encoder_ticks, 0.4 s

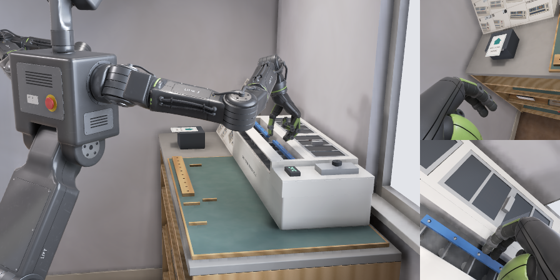R joints 64 66 -48 90 62 -98 59, 487 -453 221, -22 22 -95, 67 -68 -31, 37, tips 15 21 125, 24 73 126, 7 73 125, -10 40 66, -21 39 59. L joints 123 71 -119 136 64 -69 70, 409 249 249, 1 0 -100, -100 1 -1, 47, tips 15 -16 125, 24 -78 126, 6 -78 126, -10 -40 66, -21 -39 59. Torso joints 451. Base. Camera -948 -1238 639, 78 57 -26, 59 -80 1
2771,2799,1501,3068,2749,933,2725,37,15,21,125,24,73,126,7,73,125,-10,40,66,-21,39,59,3453,2854,696,3593,2781,1265,2840,47,15,-16,125,24,-78,126,6,-78,126,-10,-40,66,-21,-39,59,451,0,0,2048

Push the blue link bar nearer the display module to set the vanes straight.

2728,2843,1505,3084,2765,975,2722,37,15,21,125,24,73,125,7,73,125,-10,40,65,-22,39,59,3452,2852,696,3591,2781,1266,2840,47,15,-15,125,24,-79,126,6,-79,126,-10,-41,66,-21,-39,59,451,0,0,2048
